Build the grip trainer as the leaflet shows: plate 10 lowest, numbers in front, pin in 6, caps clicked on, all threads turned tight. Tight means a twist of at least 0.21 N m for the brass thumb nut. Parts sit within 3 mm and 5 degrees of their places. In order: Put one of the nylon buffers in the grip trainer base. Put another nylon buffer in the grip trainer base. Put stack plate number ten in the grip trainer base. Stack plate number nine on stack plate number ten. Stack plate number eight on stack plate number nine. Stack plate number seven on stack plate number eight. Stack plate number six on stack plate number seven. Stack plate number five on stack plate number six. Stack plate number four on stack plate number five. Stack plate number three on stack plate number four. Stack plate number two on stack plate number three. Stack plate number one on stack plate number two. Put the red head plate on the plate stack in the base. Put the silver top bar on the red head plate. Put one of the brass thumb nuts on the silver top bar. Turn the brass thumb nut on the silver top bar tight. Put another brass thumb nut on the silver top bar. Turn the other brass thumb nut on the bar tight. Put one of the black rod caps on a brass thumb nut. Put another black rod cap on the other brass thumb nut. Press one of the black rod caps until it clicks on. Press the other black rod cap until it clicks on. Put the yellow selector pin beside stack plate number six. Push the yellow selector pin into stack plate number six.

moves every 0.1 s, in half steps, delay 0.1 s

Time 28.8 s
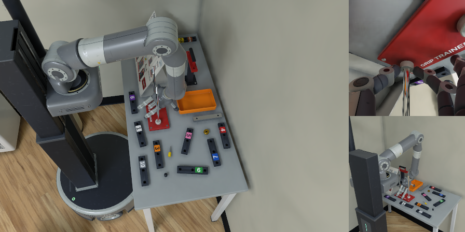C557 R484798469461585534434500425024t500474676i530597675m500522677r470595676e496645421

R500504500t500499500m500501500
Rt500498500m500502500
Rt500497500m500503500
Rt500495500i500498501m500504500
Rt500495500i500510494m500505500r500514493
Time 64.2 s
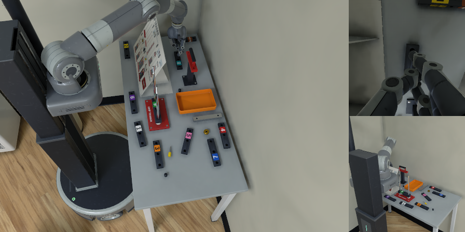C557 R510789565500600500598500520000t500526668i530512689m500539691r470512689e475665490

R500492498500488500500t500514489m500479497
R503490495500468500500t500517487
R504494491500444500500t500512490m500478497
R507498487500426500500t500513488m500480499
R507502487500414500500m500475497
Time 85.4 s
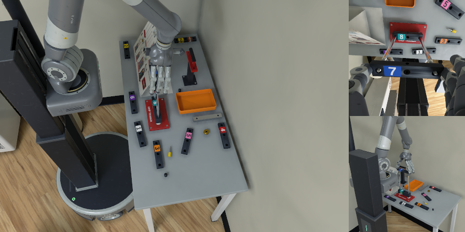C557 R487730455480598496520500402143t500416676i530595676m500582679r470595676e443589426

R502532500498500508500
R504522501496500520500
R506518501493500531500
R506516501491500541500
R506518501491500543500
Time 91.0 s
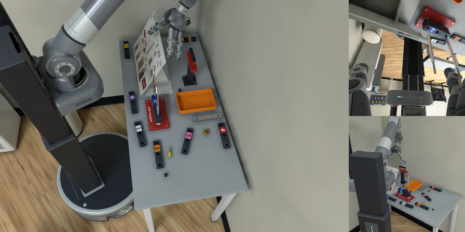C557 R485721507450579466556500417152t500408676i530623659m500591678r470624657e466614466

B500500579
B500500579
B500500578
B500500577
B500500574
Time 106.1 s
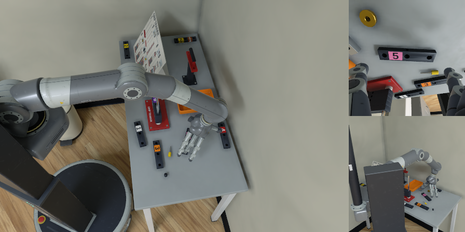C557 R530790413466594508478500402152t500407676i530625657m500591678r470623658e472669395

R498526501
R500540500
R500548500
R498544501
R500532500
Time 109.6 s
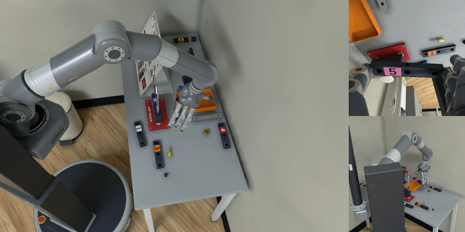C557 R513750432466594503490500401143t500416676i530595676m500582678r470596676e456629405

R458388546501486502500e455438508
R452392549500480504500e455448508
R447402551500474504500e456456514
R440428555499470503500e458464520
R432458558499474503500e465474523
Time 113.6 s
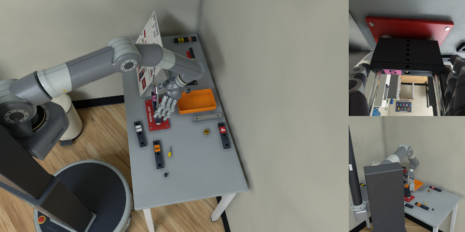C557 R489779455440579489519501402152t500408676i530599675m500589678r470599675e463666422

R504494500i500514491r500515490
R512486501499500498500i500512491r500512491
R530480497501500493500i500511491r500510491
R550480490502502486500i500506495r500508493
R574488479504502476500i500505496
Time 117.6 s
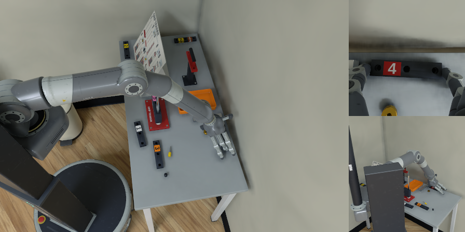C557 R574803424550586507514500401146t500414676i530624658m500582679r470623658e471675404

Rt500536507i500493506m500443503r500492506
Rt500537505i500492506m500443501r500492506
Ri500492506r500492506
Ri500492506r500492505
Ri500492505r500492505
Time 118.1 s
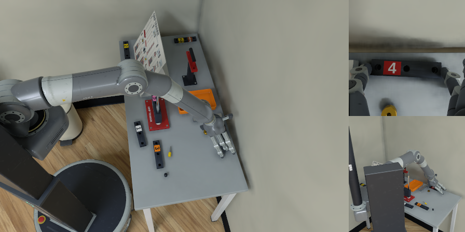C557 R574803423550586507514500401143t500415677i530612667m500581679r470614665e471675404

Ri500492505r500492505
R498504501
R498498501i500493504r500492505
R498482501
R495464504i500495503r500492505
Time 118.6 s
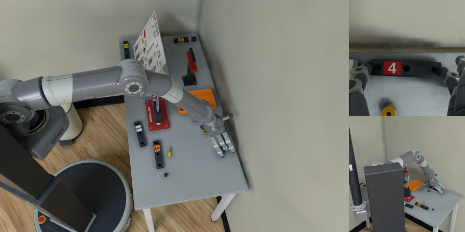C557 R574802423549587507514499401143t500415677i530601674m500581679r470609668e470673404

R484442508i500496502r500492505
R464424513r500492505
R441412521i500499500r500491504
R422408528500498500500i500499500r500493504
R412406530
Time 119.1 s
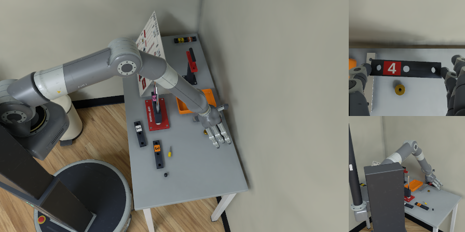C557 R561783428550586508515500401143t500415676i530598675m500581679r470597675e464648409

R412406528i500497501r500498501
R412406530
R411406531
R411404531
R410406529500500500500
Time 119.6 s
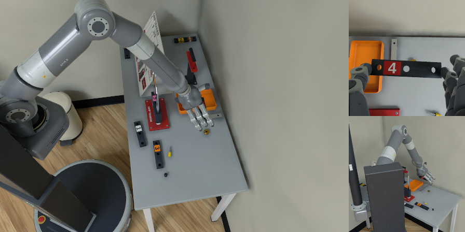C557 R537757436550586508515500401143t500415677i530595676m500581679r470595676e443619417

R411406531
R411408531498498501500
R407410533
R407416533e394440499
R412426533500500500500e405448487
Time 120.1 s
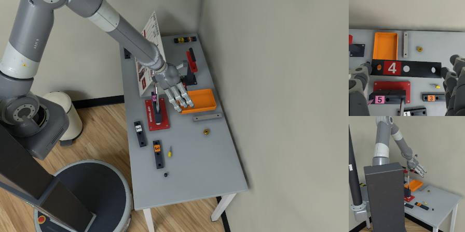C557 R512733445550586508517500401143t500415677i530595676m500581679r470595676e414599420

R421436528500498500500e416458482
R425448529e422468484
R426462526499498498500e429478489
R428474525499498498500e434484496
R439486520e447490500
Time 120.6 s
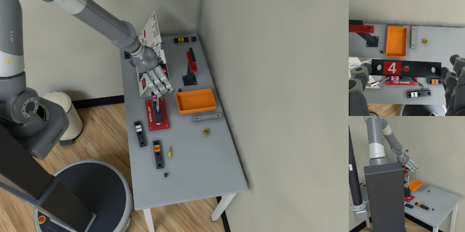C557 R490721452551586510518500402143t500415677i530595676m500581679r470595676e393591416

R452500516500498500500e462498504
R471504509e478500504
Re492500502
hold
hold
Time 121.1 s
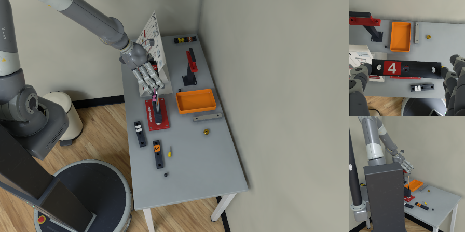C557 R484721454551586510519500402143t500415677i530595676m500581679r470595676e387590417

R498500501500500496500
R497504499500500491500
R496512500500500491500
R498518501501500493500
R500528500
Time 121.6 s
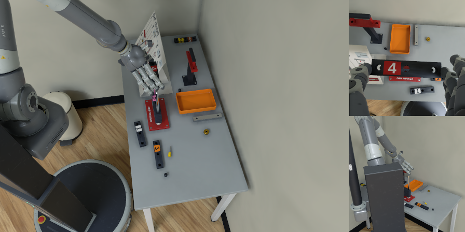C557 R483724455556582511519500402143t500415677i530595676m500581679r470595676e383593424

R499536498
R499542498
R499546498502500499500
R499548498502500495500
R497552499501498493500
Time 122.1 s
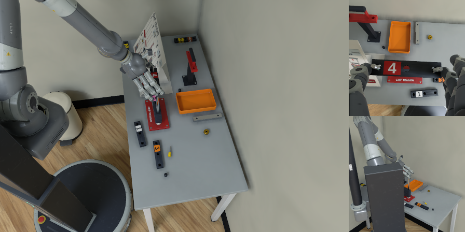C557 R483737454557581511519500402143t500415677i530595676m500581679r470595676e385601436

R498574501501500493500
R500600500e523584582
R500614500501500497500e538594577
R500612500e547590562
R500596500e540580548
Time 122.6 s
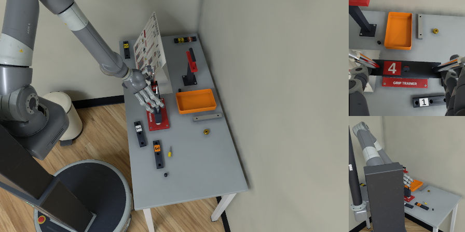C557 R483764454560579512519500402143t500415677i530595676m500581679r470595676e393624456

R500572500e525566535
R499542498e512542521
R500520500t500528505m500458503e505520511
R500506500t500509502m500486503e502506504
R499502498t500499500m500501500e500502500
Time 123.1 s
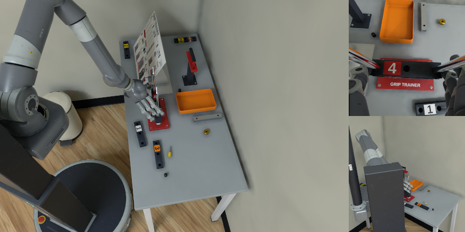C557 R483775454560579512520500402144t500415677i530595676m500582679r470595676e397634462

R499502498t500498500m500502501e498502501
Rt500497500m500502501
Rt500496501m500503501
Rt500495500i500514492m500504500r500514492
Ri500517491m500504499r500517491
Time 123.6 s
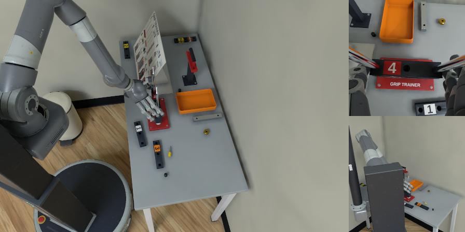C557 R483776454560579512520500402152t500408676i530597675m500587679r470597675e397635462

R489490496i500517490r500517490
R478480491i500515490m500502499r500515490
R462480476499500503500i500514490r500513490
R452490454r500511492
R466514428498500505500i500506495e522500494
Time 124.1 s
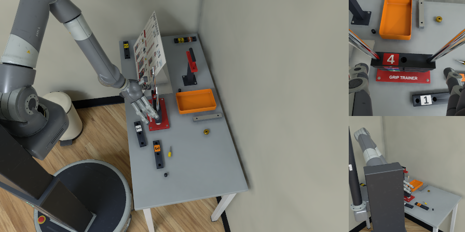C557 R476772448559580512520500402152t500407676i530622659m500590678r470621660e393629460

R484540406498500510500e567524497
R506556391499500512500r500501499e607540492
R522558386499500512500i500501499e624550482
R532548384498500510500
R539538385499500507500
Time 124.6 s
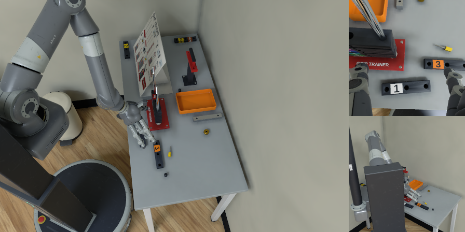C557 R478786419552585510520500402152t500407676i530624657m500590678r470625657e420641456

R546526386500500504500e612538443
R549518393500500504500e597532439
R537510419e577512438
R524506447e555496443
R512502474e529494467
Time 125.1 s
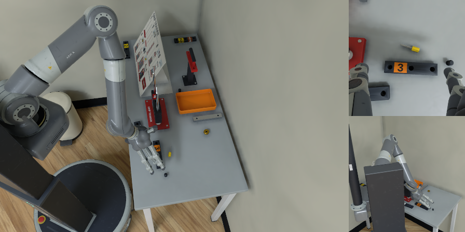C557 R488791394549586510520500402152t500407676i530625657m500590678r470625657e445647439

hold
hold
hold
R500512500e512502488
R500526500e523510478
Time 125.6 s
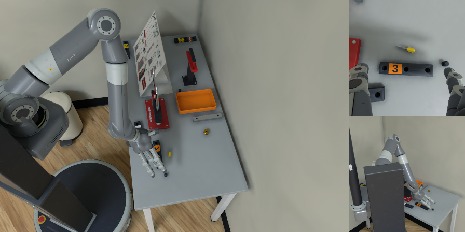C557 R489792393549586510520500402152t500407676i530625657m500590678r470625657e447647437

R502540499
R500546500
R499542503
R500532500
R500522500
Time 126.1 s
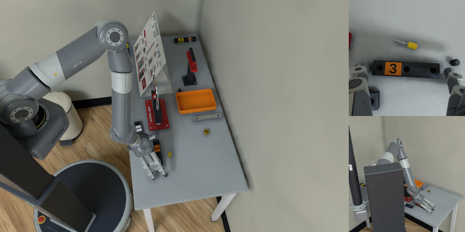C557 R489802394549586510520500402152t500407676i530625657m500590678r470625657e452656435

R498514501
hold
hold
Rt500504499m500495500
Rt500512499m500488500
Rm500487500
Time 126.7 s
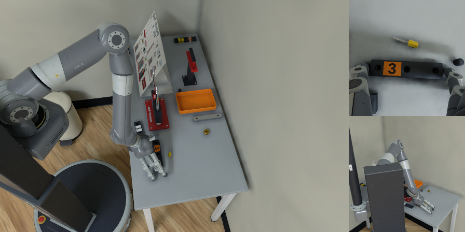C557 R489804394549586510520500402152t500408676i530625657m500590678r470625657e453658435

Rt500510503i500499501m500489504r500499501
Rt500520506i500494505m500469506r500494505
Rt500532507i500493506m500448505r500493506
R502506499t500537506i500493506m500441502r500493506
Rt500537505i500492506m500442501r500492506
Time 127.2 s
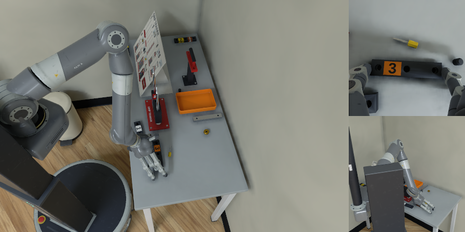C557 R489803393550586510519500402144t500415676i530619661m500582679r470619661e453657435

Ri500492506r500492506
Ri500492506r500492506
Ri500492505r500492505
Ri500492505r500492505
R501502502
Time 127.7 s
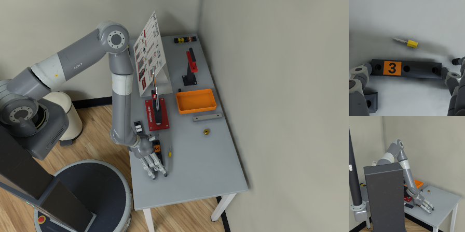C557 R489803393549586510519500402143t500415677i530608670m500581679r470615665e453657435

R501496502i500493504r500492505
R502482504500500500500e490484507
R499466507r500492505e484468508
R490452520i500497501r500492505e474448510
R482438537r500492505e455434521
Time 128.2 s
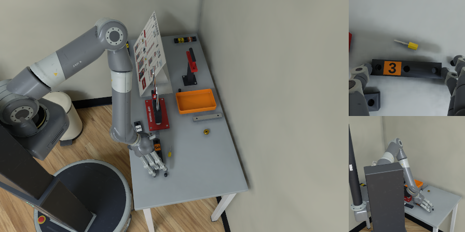C557 R488799395549587509519500402143t500415677i530600674m500581679r470606670e449651436

R472434564i500497501r500492504
R464432588i500496501r500493503
R458432599
R458432599i500498501r500497501e388420530
R460430598
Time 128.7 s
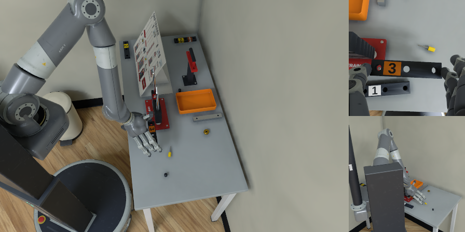C557 R480781416549587509519500402143t500415676i530594676m500581679r470596675e424628446

R463426595
R471416580
R482404566
R495390551
R503382540
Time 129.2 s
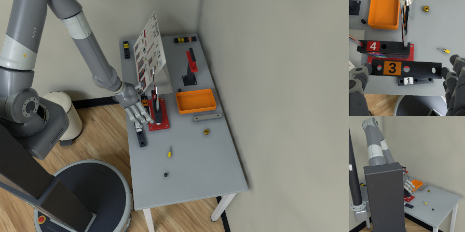C557 R472757438549587509519500402143t500415677i530595676m500581679r470595676e397604436

R507382534
R508384532
R511388532
R516394534e453472442
R531426534e485486472
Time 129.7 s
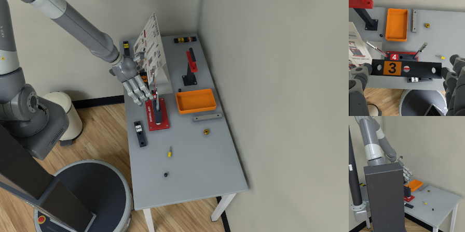C557 R473726448548587510519500402143t500415677i530595676m500581679r470595676e380589415

R548464531500500496500e512504507
R549498524e526514527
R539514517500500496500e530516530
R521512508e520512519
Re505504506
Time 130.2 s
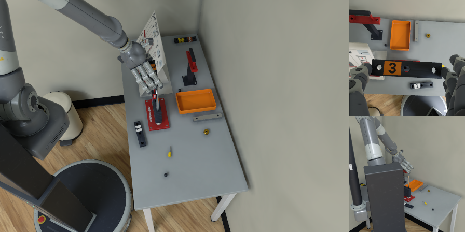C557 R483721454550586509519499402143t500415677i530595676m500581679r470595676e385591419

R500496500
hold
hold
hold
R499502498502500495500
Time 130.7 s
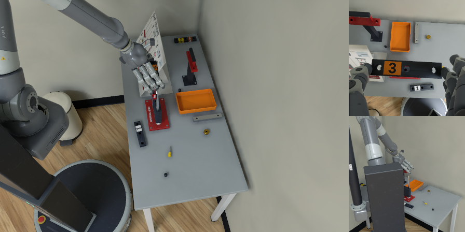C557 R484721454551586510519500402143t500415677i530595676m500581679r470595676e385591419

R497506499503500492500
R497512499501498493500
R499518498502498495500
R499528498
R499536498
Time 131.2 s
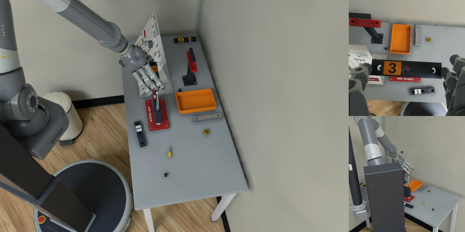C557 R484725454555583512520500402143t500415677i530595676m500581679r470595676e385594425

R498540501
R499544498
R499542498500500496500
R497546499502500490500
R498568501
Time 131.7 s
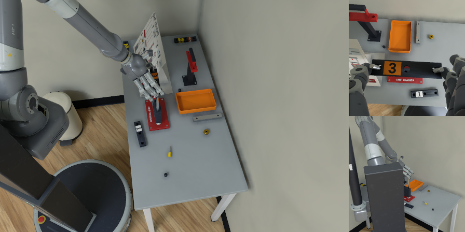C557 R484737454557581512520500402143t500415677i530595676m500581679r470595676e388602436

R500592500502500495500
R502606499e531588580
R500606500e530594574
R500588500e528580555
R500566500e521558536
